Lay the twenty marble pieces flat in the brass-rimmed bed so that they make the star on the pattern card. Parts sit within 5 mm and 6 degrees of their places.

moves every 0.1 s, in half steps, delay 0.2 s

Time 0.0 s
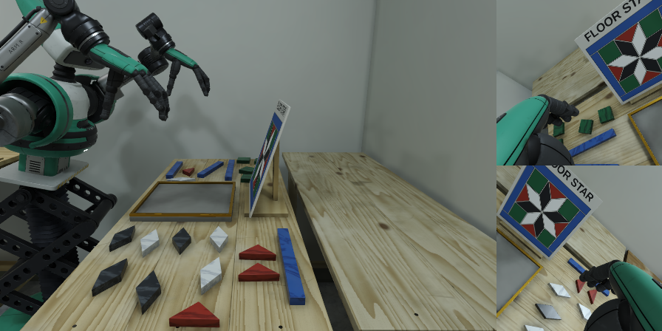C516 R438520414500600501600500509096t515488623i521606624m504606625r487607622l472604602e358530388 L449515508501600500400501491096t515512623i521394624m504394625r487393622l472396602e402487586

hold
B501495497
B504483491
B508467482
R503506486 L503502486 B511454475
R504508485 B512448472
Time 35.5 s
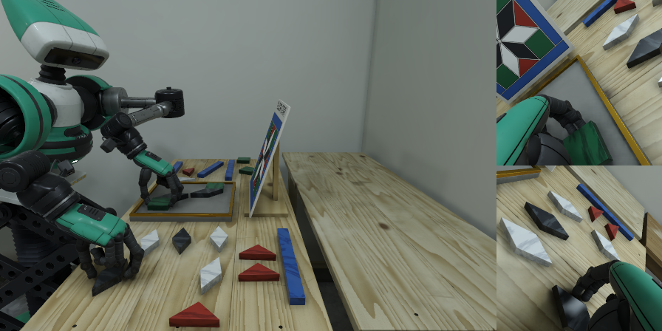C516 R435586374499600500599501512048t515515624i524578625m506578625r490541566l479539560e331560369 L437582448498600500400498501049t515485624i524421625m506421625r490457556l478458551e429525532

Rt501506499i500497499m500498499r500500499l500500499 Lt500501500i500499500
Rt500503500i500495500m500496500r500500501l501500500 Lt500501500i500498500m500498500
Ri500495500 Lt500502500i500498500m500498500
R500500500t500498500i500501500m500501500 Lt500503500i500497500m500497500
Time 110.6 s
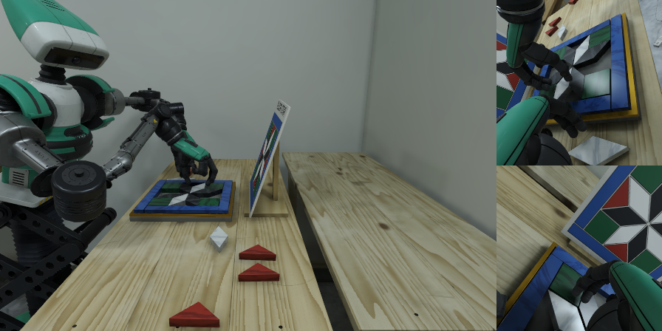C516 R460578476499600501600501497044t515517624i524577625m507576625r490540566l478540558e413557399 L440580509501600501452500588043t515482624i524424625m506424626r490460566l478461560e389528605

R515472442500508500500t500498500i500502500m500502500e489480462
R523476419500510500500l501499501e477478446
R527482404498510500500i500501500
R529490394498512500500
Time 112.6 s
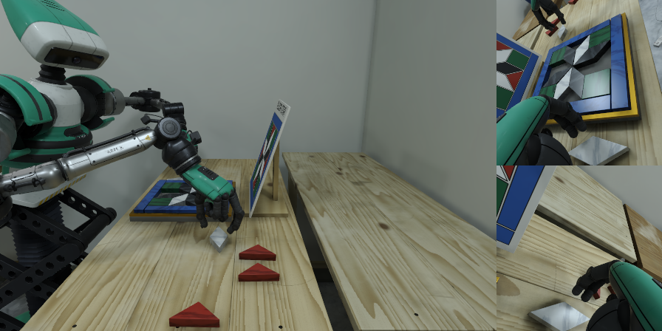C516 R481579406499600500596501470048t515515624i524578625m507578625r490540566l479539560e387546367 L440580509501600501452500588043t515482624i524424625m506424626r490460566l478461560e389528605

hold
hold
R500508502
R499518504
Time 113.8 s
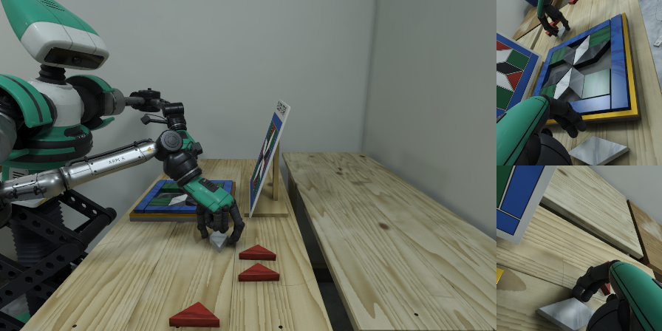C516 R481586406499600500595501470048t515515624i524578625m507578625r490540566l479539560e386548367 L440580509501600501452500588043t515482624i524424625m506424626r490460566l478461560e389528605

Rt500509500i500491500m500492500
Rt501502500i500499500m500499500
Rt501507499i499497499m500498499r500500499l500501499
Rt501511498i499495499m500495499r500500497l500500497
Rt501515498i499492499m499492499l501500497
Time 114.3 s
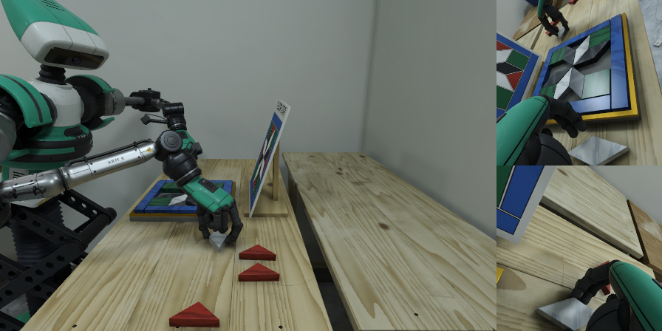C516 R480586406499600500595501470037t515521624i524573626m507573625r490540566l479539560e386548367 L440580509501600501452500588043t515482624i524424625m506424626r490460566l478461560e389528605

Rt501512498r500500497l501500497
Rt501513497i500493499m500493498r500500497l501500497
Rr500500497
R500494500r500500497l500500498
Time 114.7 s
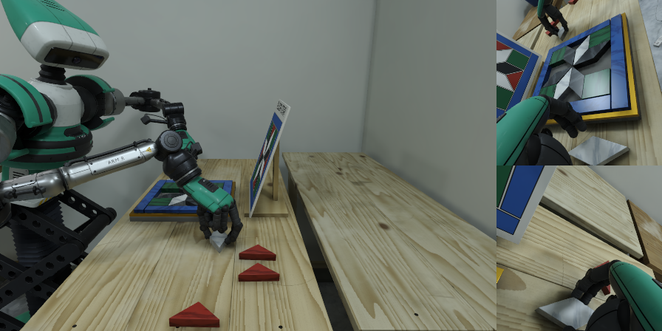C516 R480586406499600500595501470033t515524624i523572625m506572625r490540563l479539557e386548367 L440580509501600501452500588043t515482624i524424625m506424626r490460566l478461560e389528605

R500486502r500500497l500500498
R499476506498498500500
R498472510499492498500r499501498l500501498
R494466523499482498500
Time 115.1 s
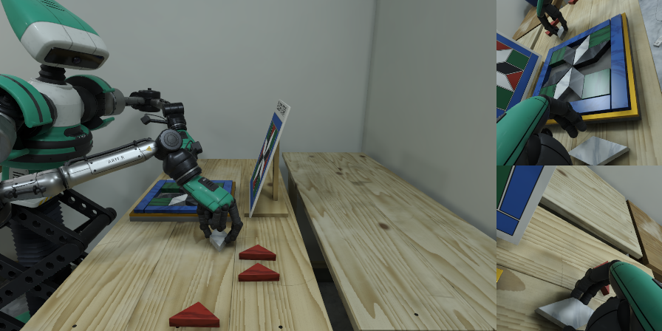C516 R481585406499600500595501470033t515524624i524572625m507572625r491540559l479539554e386548367 L440580509501600501452500588043t515482624i524424625m506424626r490460566l478461560e389528605

R491462537499474498500e503486497
R486462556496466499500r500501499l500501499e508488500
R482468570496460499500
R481474580496456499500
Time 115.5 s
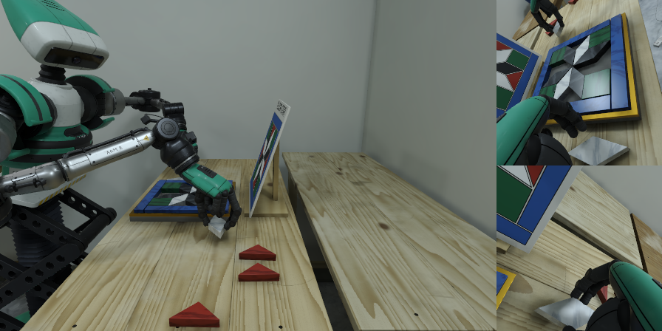C516 R479579411500600499598499480033t515524624i524572625m507572625r490541557l479540552e387546366 L440580509501600501452500588043t515482624i524424625m506424626r490460566l478461560e389528605

R480476586497454497500r500501499l500501500
R479480590497454497500
R477486589494454499500
R477490589494454499500
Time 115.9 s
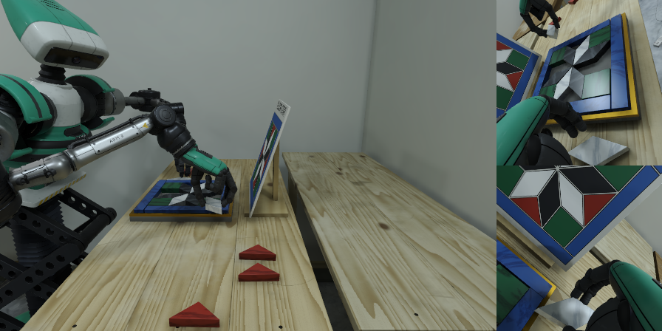C516 R476573426502600496599498511033t515524624i524572625m507572625r490542557l478541551e391546368 L440580509501600501452500588043t515482624i524424625m506424626r490460566l478461560e389528605

R478496585494454499500
R480502579496456501500
R484506570496460501500e527504523
R488510555496466499500
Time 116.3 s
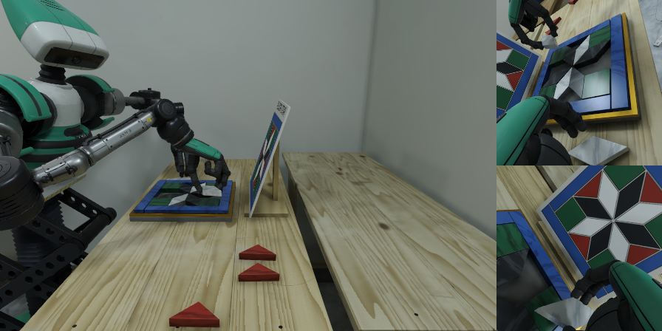C516 R471571445505600493590498543033t515524624i524572625m507572625r490542556l478542551e397548374 L440580509501600501452500588043t515482624i524424625m506424626r490460566l478461560e389528605

R490514539496474499500
R492516525498480501500
R496514515500486500500
R498512508500492500500
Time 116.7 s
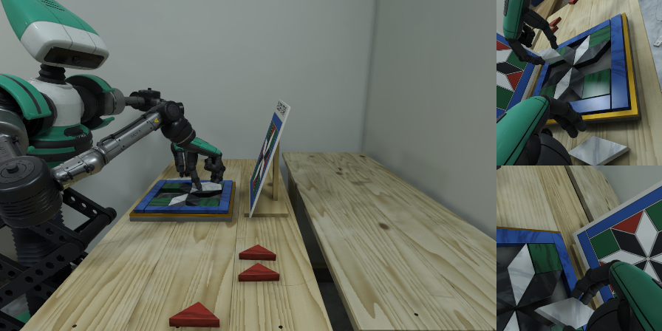C516 R469573457507599491577500564033t515524624i524572625m507572625r490542556l478542551e402550378 L440580509501600501452500588043t515482624i524424625m506424626r490460566l478461560e389528605

R497508503
R498504501
hold
R500500500
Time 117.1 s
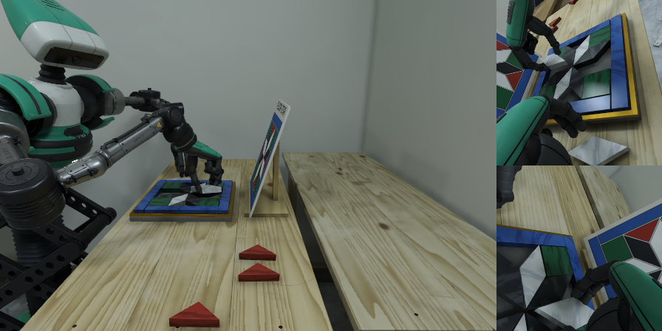C516 R468576459507599491572501569033t515524624i524572625m507572625r490542556l478542551e402551379 L440580509501600501452500588043t515482624i524424625m506424626r490460566l478461560e389528605

hold
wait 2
R500500498 L498508500
R500502498 L498518500
R500506498 L498524500
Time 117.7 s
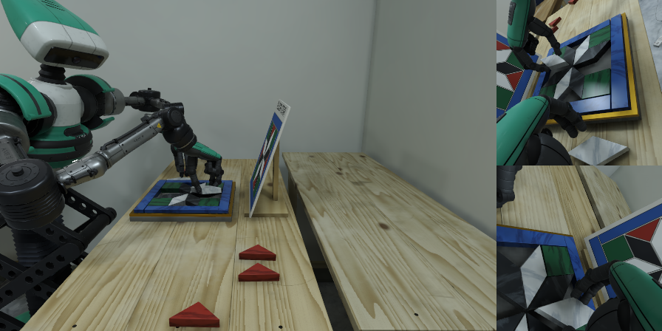C516 R468576459507599491572501569033t515524624i524572625m507572625r490542556l478542551e402551379 L440580509501600501452500588043t515482624i524424625m506424626r490460566l478461560e389528605

R500510500 L500524500
R493510502500500502500 L500520500
R488504505501498502500 L500514500
R493504502508498508500
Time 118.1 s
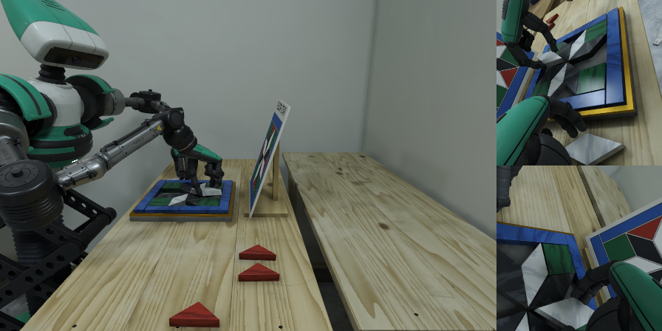C516 R468578459507599491572501569033t515524624i524572625m507572625r490542556l478542551e401551379 L440585509501600501452499588043t515482624i524424625m506424626r490460566l478461560e389530604

R503506497515500514500 L500502500
R505506495513502512500
R503504497507502506500
R500502498
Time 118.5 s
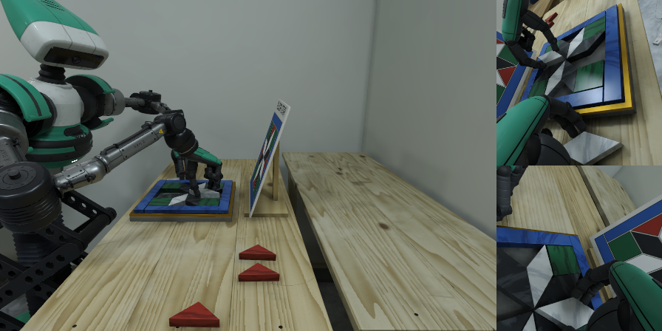C516 R467579459500600498572501569033t515524624i524571625m507572625r490542556l478542551e401552379 L440586508501600501452500588043t515482624i524424625m506424626r490460566l478461560e389530604

R500500498
hold
R500500500
Rt501510498i499495499m499495499r500501500 Lt500496500i500503500m500503500
Rt500503500i500498500m500498500 Lt500494500i500505500m500506500
Rt500499500i500501500m500501500r500499500 Li500505500
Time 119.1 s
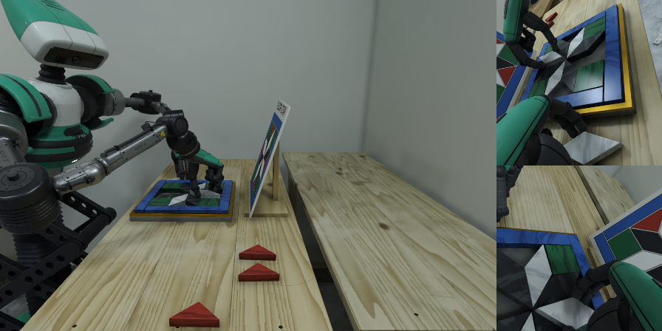C516 R468580459499600499573501569033t515524624i524571625m507572625r490542556l478542551e400552378 L440586508501600501452500588043t515482624i524424625m506424626r490460566l478461560e389530604

Rt500499500i500502500m500501500r500499500 Lt500496500i500505500m500506500
Rt500499500i500503500m500502500 Li500502500m500502499
Rt500498500i500503500m500503500 Lt501491498i499503499m500504498r500499498l501499498
Rt500497500i500504500 Lt501485496i499505498m500506497r500500497
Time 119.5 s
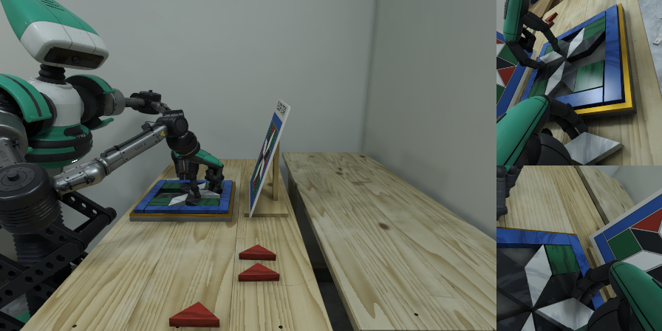C516 R468580459499600499573501569036t515521624i524572625m507573625r490542556l478542551e400553378 L440586508501600501452500588035t515479625i524429626m506429626r490460566l478461560e390530604

Ri500504500 Li499506499r500500497l501500497
Lt501486497i500508499m500508498r500500497l500500498
Ri500503500 Lr500500497l500500498
R500498500 Lr500500497l500500498
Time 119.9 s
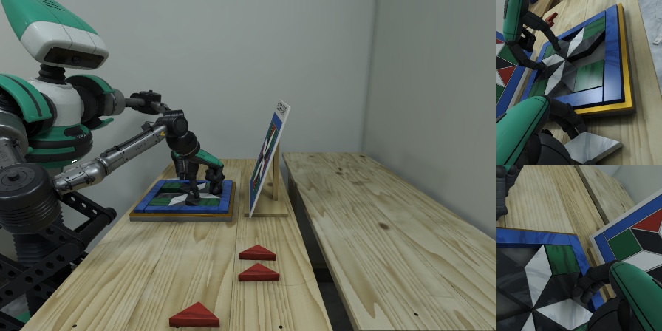C516 R468580459499600499572501569042t515519624i524576625m507576625r490542556l478542551e400553378 L440586508501600501452500588033t515477624i523429625m507429625r490460563l479461557e390530604

R500492500 L498492500r500500497l501499498
R500482500i500499500r500500501l500499501 L498484500
R501476494500504500500t500499500r500498503l500500503 L500476498500502500500i499507498r500499497l500499498
R503474486500508500500i500498500m500501500r500499506l501498505 L501468494500504500500
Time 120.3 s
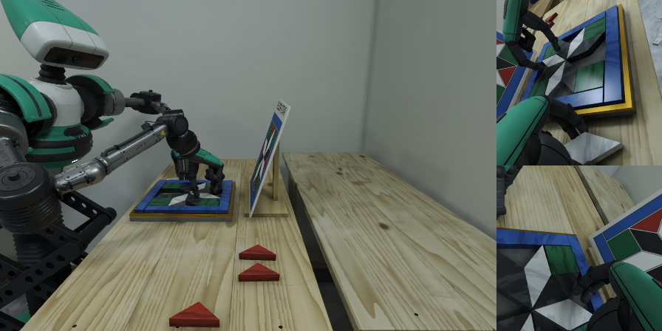C516 R468579459499600499573501569044t515518624i524578625m507576625r490542556l478542551e400552378 L440586508501600501452500588033t515477624i524429626m507429625r490460559l479460554e389530604

R512474468500518500500r500499504l500499503 L501456482501508502500
R521474450500526500500t500497500i500502500m500503500r500500503l501498503 L501446465503514503500m499507498r500499499l500499498
R531478429500532500500t500492500i500507500m500507500r500500502l501499503 L503446441503522505500e564480459
R536482416500536500500t500493500r500500502 L504454420505528505500
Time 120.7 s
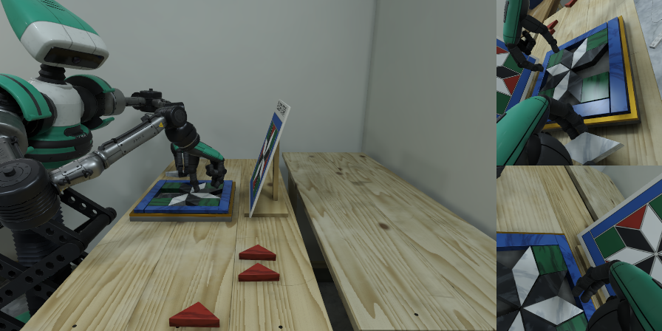C516 R469574454499600499578501562044t515518624i524577625m507577625r490540562l478540556e400550378 L440578506500600501456499590033t515477624i524430625m507429625r490459557l478459552e391529604

R541486405500538500500r500500502l500500502 L506468406504532507500r499498499
R544490400500538500500r500500502 L507480401504534507500
R545494398498538500500l500500501 L506494404502532507500
R542498399498538500500e484482483 L504506414503530505500e561500417
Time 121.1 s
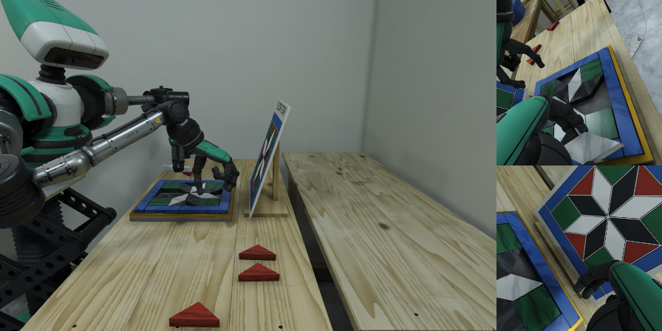C516 R477570437499600500592501540058t515511624i524583625m507583625r490540564l479539559e396547373 L441570490496600505475494597033t515477624i524430625m506429625r490457556l478458551e407526592

R542500399499538498500 L503516433501524504500
R542502399500538498500 L503520449501520504500
R544504400500538500500 L502522468499514504500
R544506400498538500500 L501520480500510502500
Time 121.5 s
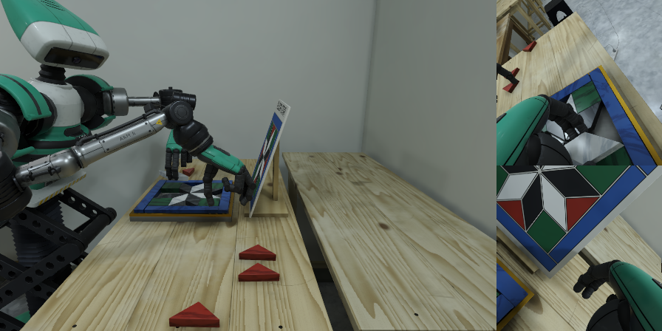C516 R486570416499600500599501514058t515510624i524583625m507583625r490540565l479539559e393544369 L442572473493599508495491599033t515477624i524429625m506429625r490457556l478458551e420526575

R544510400498538500500 L500516492
R541512403499538498500 L500510498
R538516411499536498500 L500506500
R535518422498534500500
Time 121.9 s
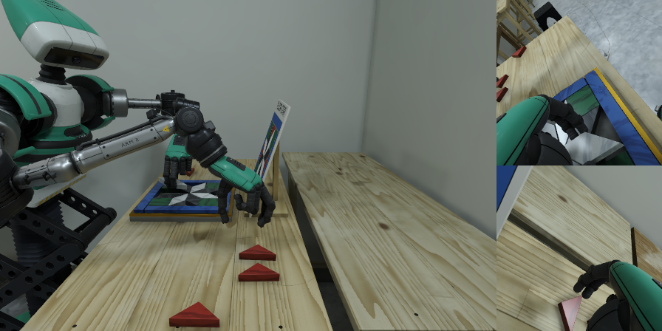C516 R495572395498600500599502487058t515510624i524583625m507583625r490540565l479539559e394544370 L443576469492599509501491600033t515477624i524429625m506429625r490457556l478458551e423529569

R529520437498530500500
R522520454499524498500
R514518471499518498500
R507516481498514500500
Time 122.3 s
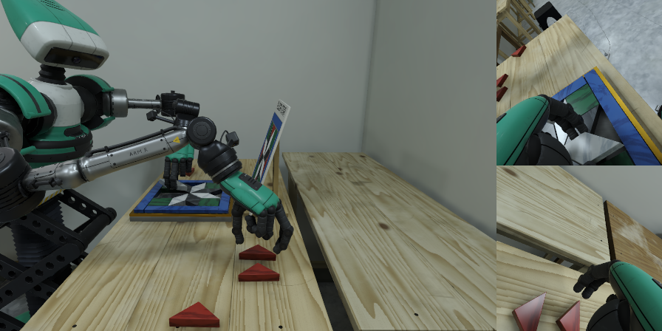C516 R502576379499600500593501464058t515510624i524583625m507583625r490540565l479539559e397544372 L443577469492599509501491600033t515477624i524429625m506429625r490457556l478458551e423529569

R505512489500510500500
R503508497500504500500
R500504500
hold
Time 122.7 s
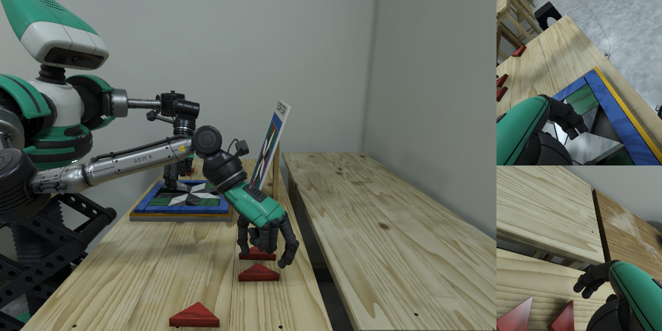C516 R504579375499600500590501456058t515510624i524583625m507583625r490540565l479539559e399545374 L443577469492599509501491600033t515477624i524429625m506429625r490457556l478458551e423529569

hold
R500500500
hold
hold
R498508500e495496495 L500500500498502500500
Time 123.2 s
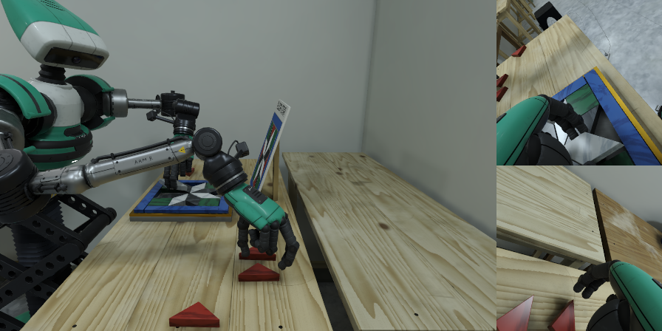C516 R504580375499600500590501456058t515510624i524583625m507583625r490540565l479539559e399545374 L443577469492599509501491600033t515477624i524429625m506429625r490457556l478458551e423529569

R496518499 L502502500497502497500
R496524499 L500508502
R498524501 L500510500
R498520500 L505508497
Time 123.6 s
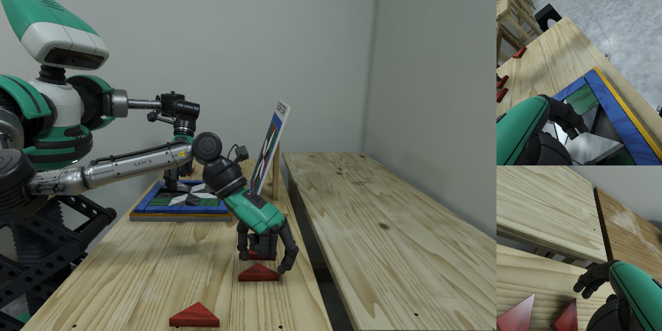C516 R503582375499600500590501456058t515510624i524583625m507583625r490540565l479539559e398545373 L443577469493599507502493600033t515477624i524429625m506429625r490457556l478458551e423530570

R500514500 L509504496497500497500
L502504499490500491500
R500502502 L495506503485500486500
L494504507488500489500
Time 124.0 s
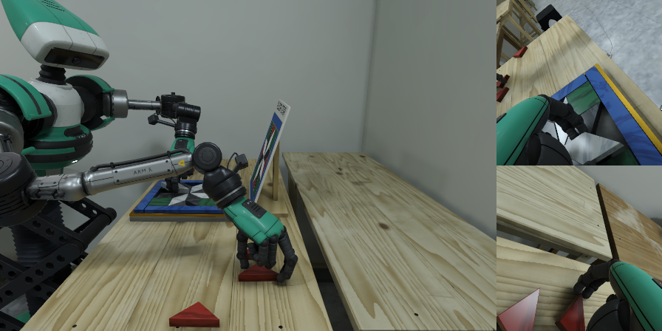C516 R503586375499600500590501456058t515510624i524583625m507583625r490540565l479539559e398546373 L444579469495600506502494600033t515477624i524429625m506429625r490457556l478458551e423531570

L495502505493500494500
L495500503
L496500501
hold
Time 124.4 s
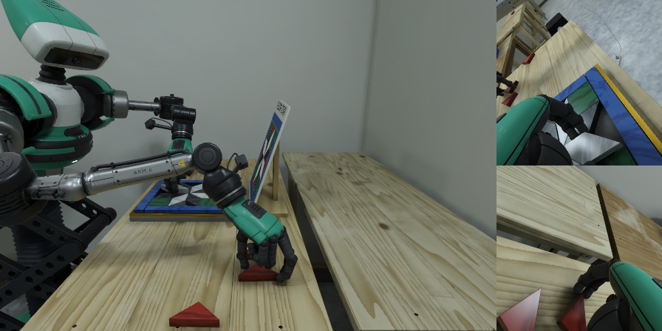C516 R503586375499600500590501456058t515510624i524583625m507583625r490540565l479539559e398547373 L443580469501600499502501600033t515477624i524430625m506429625r490457556l478458551e420533574

Rt500503500i500497500m500497500 Lt500489498i499505499m500505498
Rt500509500i500491500m500492500 Lt500496500i500502500m500502500
Rt500504500i500495500m500495500 Lt500501500i500499500m500499500
Rt500505500l500500499 Lt500501500i500499500m500499500
Rt501510499i499496500m499496499r500500498l500500498 Lt500501500i500498500m500498500
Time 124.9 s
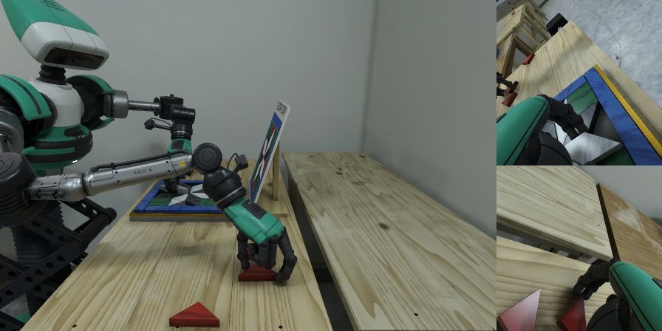C516 R503586375499600500590501456051t515514624i524580625m507580625r490540565l479539559e398547373 L443580470501600499502501600034t515478624i524429625m506429625r490457556l478458551e420533575

Rt501515497i499493499m499493498r500500497l501500497 Lt500502500i500497500m500498500
Lt500503500i500497500m500496500r500501502l500501501
Rt500512498i500493499m500492499r500500497l501501497 L500500500i500498500r500502506l501502505
Rr500500497 Li500499500r500501504l500502504
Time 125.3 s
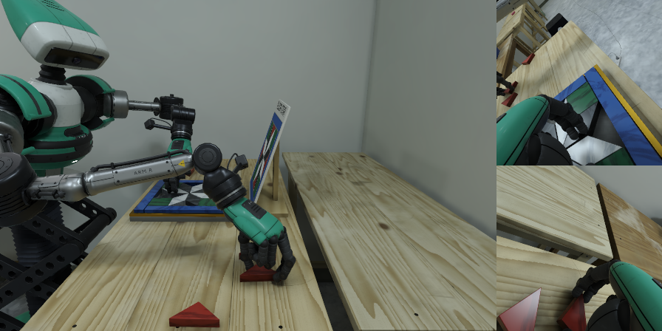C516 R503586375499600500590501456040t516521624i523575625m506576625r490540564l479539557e398547373 L443580469501600499502501600038t515480624i524427625m506427626r490457556l478458551e420533575

Rt501512498l500500498 Li500499500r501503504l501501506
Rt501513498i499494499m501492498r500500497l500500498 L500498500r500502504
R500492500 L500490500l501500504e500488500
R498484500 L500482502500502498500r500500502
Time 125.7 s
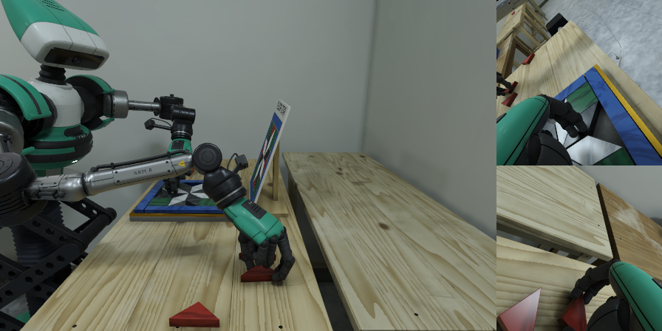C516 R503586375499600500590501456036t515522624i524573625m505575625r491540560l479540554e398547373 L443580469501600499502501600043t515482624i524425625m506424626r490459561l478461556e420533575

R496476507i498494499r499501498l500501498 L499476504500506498500r500500502
R494474517 L498476510500510500500r500499502
R490468539 L498474522500520500500
R483466558r500502499l500501499 L499476537500532500500t500499500m500501500
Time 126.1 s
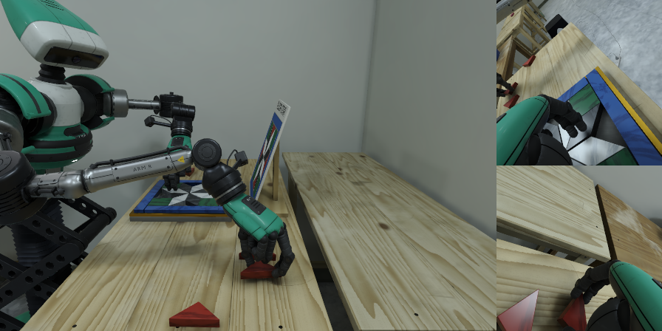C516 R503584376499600500590501456036t515523624i525572625m506575625r490540558l479540552e397546373 L443577470502600499504501600043t515482624i524424625m506424626r490461565l479461559e420531575

R475466580 L497478551500542500500
R470470593 L498482564502548500500
R467476603502492500500 L498486574502552500500
R466480607501484502500 L498490580502554500500e489498520
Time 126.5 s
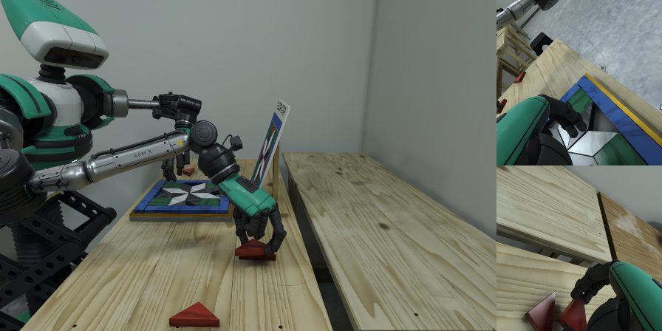C516 R500577387500600500590500456036t515523624i524572625m506575625r490542556l478542551e397545373 L443572477502600498524501597043t515482624i524424625m506424626r490460566l479461560e418531577

R466482607503470503500e509500506 L499494582502554500500e489496518
R469486606503460503500e507498504 L499496584504554501500e490498514
R471486598503454503500 L499500584504554501500e491498512
R469492595505450503500 L496504586503554503500e491500512
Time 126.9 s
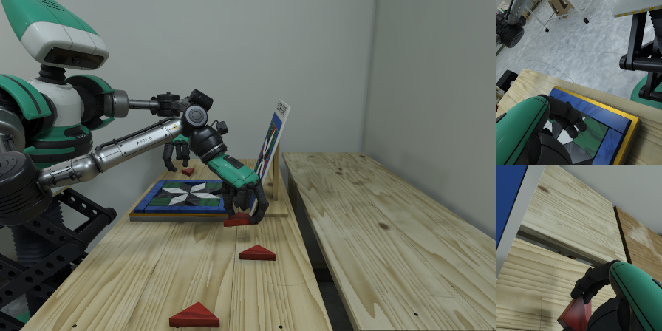C516 R493573408499600500594501466036t515523624i524572625m506575625r490542556l478542551e399546374 L442570493502600499558500582042t515481624i524424625m506425626r490460566l479461560e415532582

R470492591506448501500 L498506586501556502500e491500512
R473496588506446501500 L499510584502556500500e491500512
R474496584506446501500 L499514582504554501500e491500512
R475496582506446501500 L498516580504554501500e491490512
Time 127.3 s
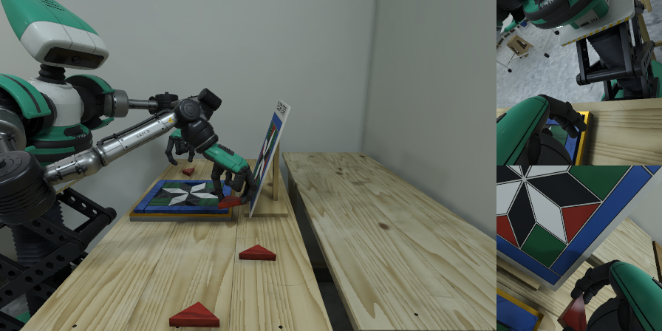C516 R487571428497600502600503500036t515523624i524572625m506575625r490542556l478542551e400547376 L442571510501600499584500554042t515481624i524424625m506425626r490460566l479461560e413532585

R476498578508444502500 L498518572504552501500e493476513
R476500576508444500500 L499518562502546500500e493468511
R477504573508444500500 L498520547504538501500e496472507
R478504569506444500500 L499518535502532499500e497476503
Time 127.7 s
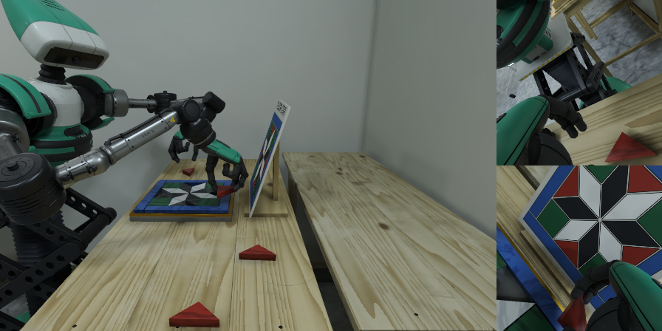C516 R482571445495600504592503538036t515523624i524572625m506575625r490542556l478542551e403548379 L442574526501600499598499518042t515481624i524424625m506425626r490460566l479461560e411529588

R481510559506448500500 L498518522502524500500e500486500
R485508550508454500500 L498514514502516500500e503488497
R488512538506460500500 L499512506502508500500e500492500
R491510529504468499500 L500508502500504500500e500490500
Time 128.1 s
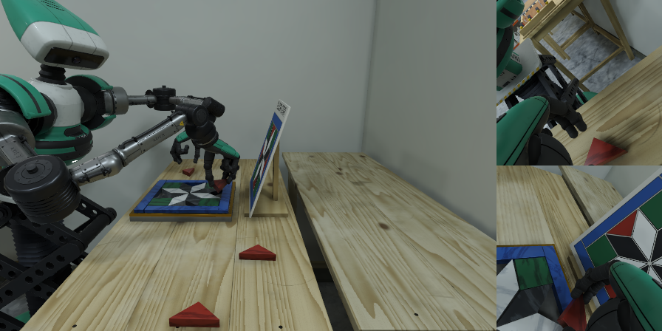C516 R477572460493600506570501571036t515523624i524572625m506575625r490542556l478542551e407551384 L441578534500600500600500495042t515481624i524424625m506425626r490460566l479461560e410525589

R493508519504476499500 Le500488500
R495508511504484499500 L500502500
R499508506502492500500 L500500500
R500508502500496500500
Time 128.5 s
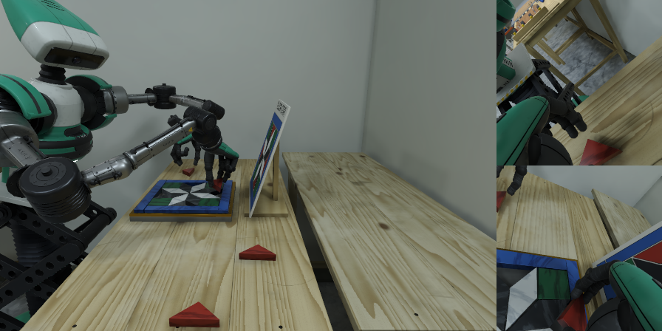C516 R475575466491599508551498586036t515523624i524572625m506575625r490542556l478542551e409553388 L441580535500600501600500490042t515481624i524424625m506425626r490460566l479461560e410523589

hold
hold
hold
R497502497500506498500 L498510500500502498500
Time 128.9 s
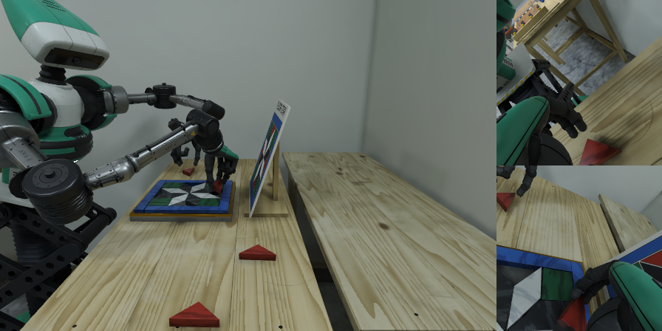C516 R475576467491599509547497588036t515523624i524572625m506575625r490542556l478542551e409554389 L441580535500600501600500490042t515481624i524424625m506425626r490460566l479461560e410523589

R495502497501508496500 L498520500
R495502497501506496500 L498526501
R499502498 L500524502
R500508498 L500520500
